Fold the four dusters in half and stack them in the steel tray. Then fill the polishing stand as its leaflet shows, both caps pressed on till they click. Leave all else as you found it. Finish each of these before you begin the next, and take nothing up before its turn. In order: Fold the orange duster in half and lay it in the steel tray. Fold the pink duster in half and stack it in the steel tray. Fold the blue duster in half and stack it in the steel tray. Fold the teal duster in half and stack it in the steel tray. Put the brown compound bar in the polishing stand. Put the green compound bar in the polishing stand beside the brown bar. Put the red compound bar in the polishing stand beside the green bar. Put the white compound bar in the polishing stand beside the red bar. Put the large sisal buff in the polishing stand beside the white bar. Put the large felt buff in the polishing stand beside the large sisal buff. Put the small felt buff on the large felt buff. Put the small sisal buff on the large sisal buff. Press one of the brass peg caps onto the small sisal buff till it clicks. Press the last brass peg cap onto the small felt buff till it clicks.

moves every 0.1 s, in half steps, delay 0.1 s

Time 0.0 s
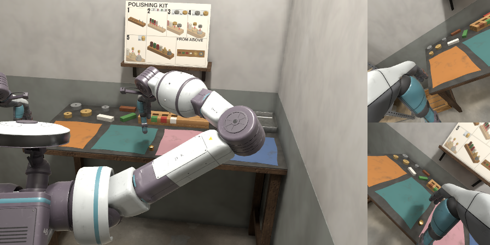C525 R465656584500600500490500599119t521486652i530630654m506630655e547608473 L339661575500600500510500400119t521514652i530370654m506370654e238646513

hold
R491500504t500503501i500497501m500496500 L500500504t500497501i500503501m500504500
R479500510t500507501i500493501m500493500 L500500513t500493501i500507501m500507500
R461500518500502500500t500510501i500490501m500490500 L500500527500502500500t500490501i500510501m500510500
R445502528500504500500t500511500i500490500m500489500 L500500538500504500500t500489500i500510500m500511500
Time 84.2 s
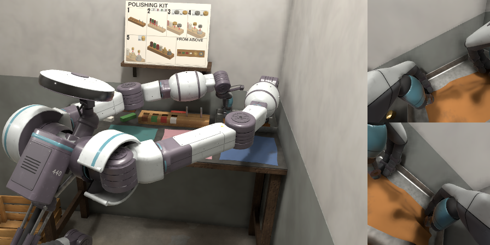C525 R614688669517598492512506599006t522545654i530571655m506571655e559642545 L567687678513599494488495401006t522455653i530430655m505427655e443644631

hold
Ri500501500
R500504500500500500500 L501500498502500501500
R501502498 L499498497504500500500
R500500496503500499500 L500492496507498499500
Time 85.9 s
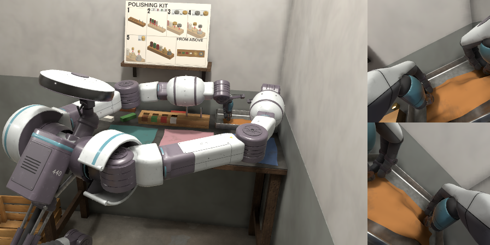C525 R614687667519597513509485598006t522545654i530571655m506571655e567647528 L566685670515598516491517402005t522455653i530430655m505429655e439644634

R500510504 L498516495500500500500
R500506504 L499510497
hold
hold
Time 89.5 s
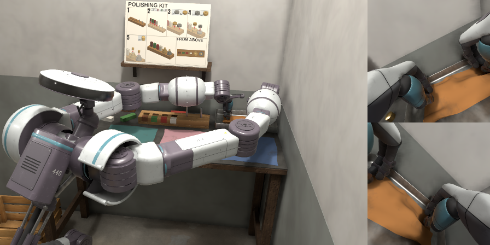C525 R615688677519597515508484598005t522546653i530571655m506571655e562648540 L567688679515598516491517402004t521454653i530430655m505429655e440645633

Lt500501500
R501494498 L500496500
R501486498t500499500 L500488500
R501476498497500501500 L498476499497500501500
R499470497 L499470497496500500500
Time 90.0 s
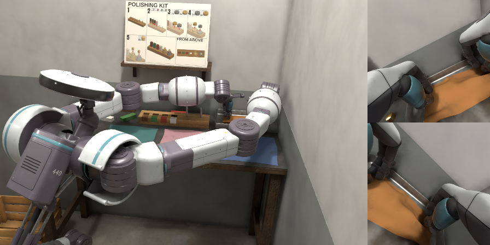C525 R615687677519597515508484598005t521545654i530571655m506571655e562647540 L567687679515598516491517402005t521455653i530430655m505429655e440645633

R498470495496500500500 L498470495494500499500
R499476488494502499500 L499474493493500501500
R498480483491502500500 L499478488493502501500
R495482475490502502500t500501500 L498484481491502500500
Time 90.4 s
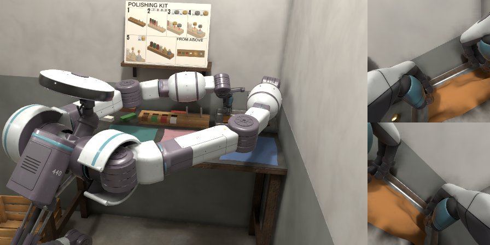C525 R615681676519598511509487599006t521545654i530571655m506571655e561643540 L567681678515598511491513401005t521455653i530430655m505429655e441642633

R495488470490502502500 L498488479490502502500
R496492469490502502500 L498492477490502502500
R496496473493500501500 L499496479493500501500
R496498482496500500500 L497500487496500500500
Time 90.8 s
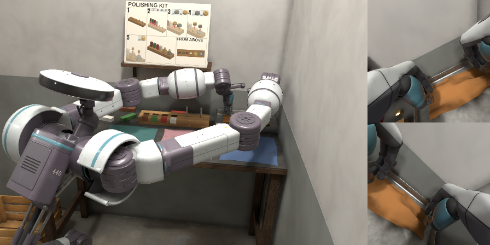C525 R614678669518598504510494599005t521546654i530571655m506571655e562640537 L566678673514599504489506401005t521455653i530430655m505429655e441641633

R498502490
hold
R500500500499500502500 L501500498
R499500502 L501500498
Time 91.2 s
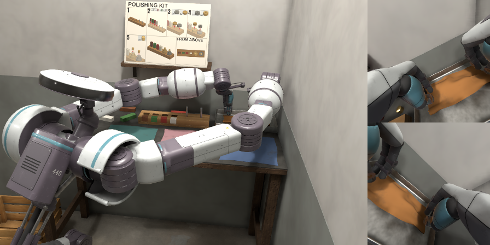C525 R613678667518598502511496599005t521546654i530571655m506571655e563639535 L566678672514599503490504401005t521455653i530430655m505429655e440641633

Le500492500
hold
hold
R499500497t500498500i500501500m500501500 L499502497t500501500i500498500m500498500
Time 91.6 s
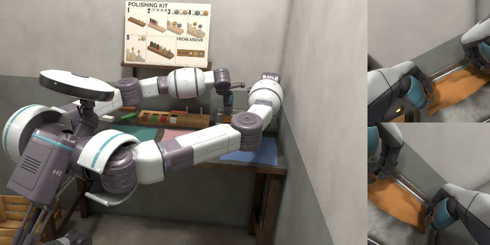C525 R613678667517598502511496599005t521546654i530571655m506571655e563639535 L566678672515599503489504401005t521455653i530430655m505429655e440640633

R499502493t500495500i500504500m500504500 L500504496t500505500i500495500m500495500
R498504490t500492500i500508500m500508500 L499506493499500502500t500508500i500492500m500492500
R497506487t500490500i500510500m500510500 L498506490t500510500i500490500m500490500
R496508487t500489500i500511500m500511500 L497508489t500511500i500489500m500489500
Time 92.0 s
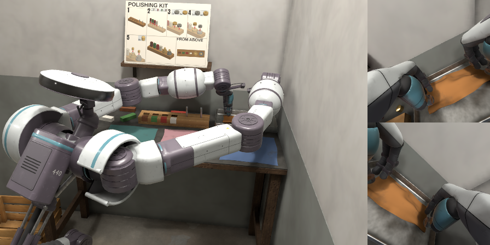C525 R613678665517598502511496599013t521541654i530574655m506575655e564639534 L566678671514599502490504401013t521459653i530425654m505425655e440640633

R498510486t500491500i500508500m500508500 L496512491t500510500i500490500m500490500
R497512492 L498514495498500499500
R498514495 L500514496
R499516497498500499500 L499514497
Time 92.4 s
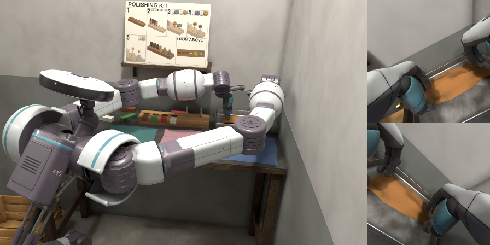C525 R612680663518598502511496599035t521530654i530585655m506586655e566640530 L565681669514599502489503401037t521471653i530413654m505413655e439642634

R501516498e501514498 L498514499
R501516498 L500516500
R501518498 L500518500
R500514500 L501518498
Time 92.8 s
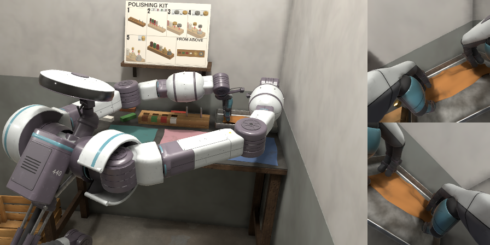C525 R612684662518598501511497599036t521530654i530586655m506586655e566642529 L565684668514599502489503401039t521472653i530412654m505412655e439644635

R500514500 L500516500
R500512500 L500512500
R500510500 L500508500
hold
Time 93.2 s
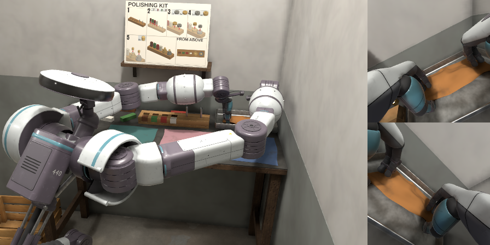C525 R612687662518598501511497599036t521530654i530586655m506586655e566643529 L565687668514599501489503401039t521472653i530412654m505412655e439646635

hold
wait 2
R500502500 L500502500
R500504500 L500504500
L500504500
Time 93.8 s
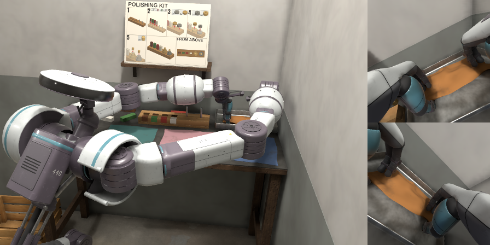C525 R612687662518598501511497599036t521530654i530586655m506586655e566644529 L565688668514599501489503401039t521472653i530412654m505412655e439646635

R502504501 L500504500
R502504501
R500504500 L502504501m501500500
hold
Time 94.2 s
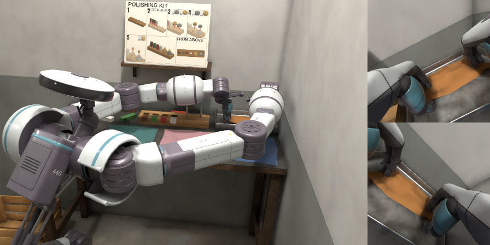C525 R612688662518598501511497599036t521530654i530586655m506586655e566644529 L565688668514599502489503401039t521472653i530412654m505412655e439646635

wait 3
R502502501
R502504501 L500504500m499499500
hold
R500504500
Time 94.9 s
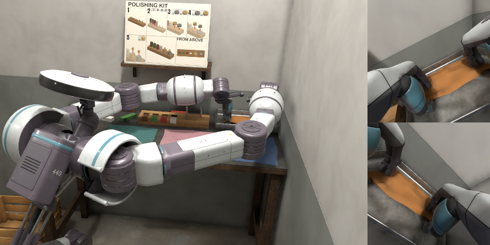C525 R612688662518598501511497599036t521530654i530586655m506586655e566644529 L565688668514599502489503401039t521472653i530412654m506412654e439646635

hold
Lm500499501
hold
Ri500501500
Rt501504500i500498500m500498500 Lt500498500i500501500m500500501
Rt500507500i500495500m500495500 Lt500495500i500505500m500504500
R502504501m500495500 Lm500505500
Rt500506500i500495500m500495500 Lt500495500i500505500m500505500
